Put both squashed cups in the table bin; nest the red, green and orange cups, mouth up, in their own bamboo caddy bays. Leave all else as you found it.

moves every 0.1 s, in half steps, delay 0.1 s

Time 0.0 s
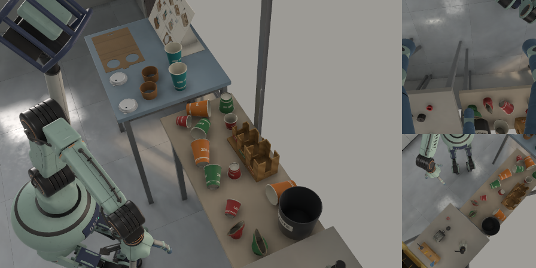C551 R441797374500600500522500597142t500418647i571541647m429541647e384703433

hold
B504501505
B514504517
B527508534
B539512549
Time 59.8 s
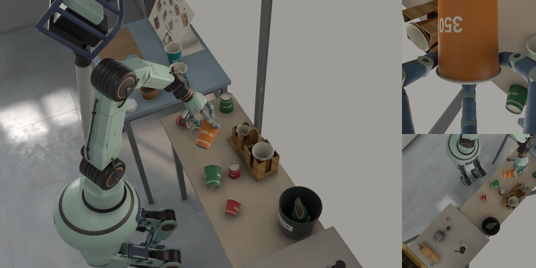C551 R495808522558580489472533590054t500450646i542524646m505497635e426703470

R563454468523534462500
R562462467523532462500
R562470467524530461500
R561476465527526462500
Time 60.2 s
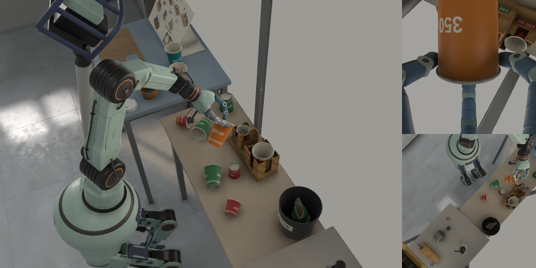C551 R509798515575565484504520598053t500450646i542524646m505497635e426702469

R559480465529524461500
R558484464529524461500
R560490463531522460500
R559496461533518460500
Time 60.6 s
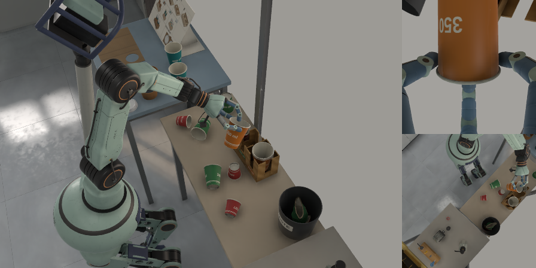C551 R523793507587545480525495597053t500450646i542524646m505497635e429704471

R559500459533516460500
R559506459533512460500
R554510463530510463500
R537512475521506473500
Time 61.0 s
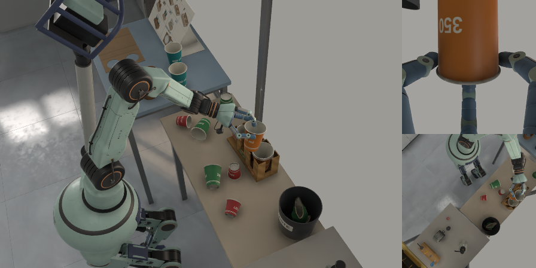C551 R537792499594524478530464588053t500450646i542523646m505497635e438709475

R517510488511504486500
hold
R502502499
hold
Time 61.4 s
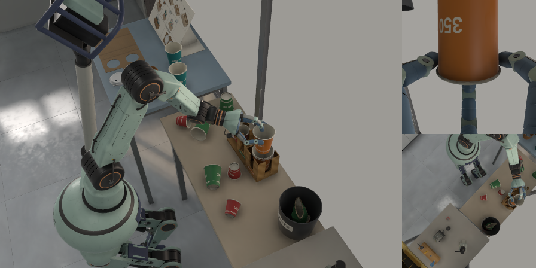C551 R542793495596514476528451582053t500450646i542523646m505497635e444713477

R500500500
R500502500
R501514502
R503530503
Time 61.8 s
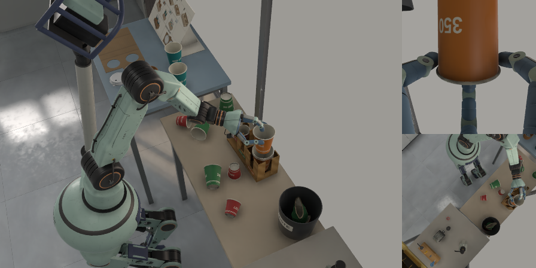C551 R542794495596514476528451583053t500450646i542523646m505497635e445713477

R505552502503500501500
R504570500503502503500
R503576501
R500570500
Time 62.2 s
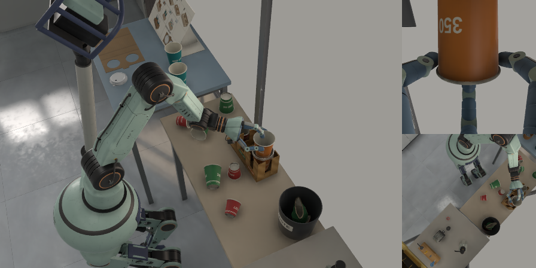C551 R543806496596516476529450582053t500450646i542523646m505497635e451718481

R500554500
R500538500
R500524500
R499514498
